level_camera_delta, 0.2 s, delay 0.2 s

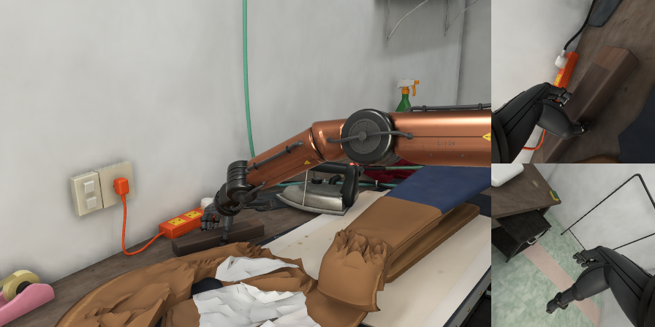R 879 222 858, 0 100 0, 66 0 75, 81, tips 13 -10 103, 18 89 104, 3 90 105, -11 90 102. L -88 519 1063, -17 99 3, 45 10 -89, 40, tips 12 -12 104, 17 -64 105, 3 -65 105, -10 -65 102. Camera 530, -1 30 95, 100 4 0

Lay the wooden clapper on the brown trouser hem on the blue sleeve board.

R500500500 L499480501500500500485t504458484i500524493m501514496r500505499
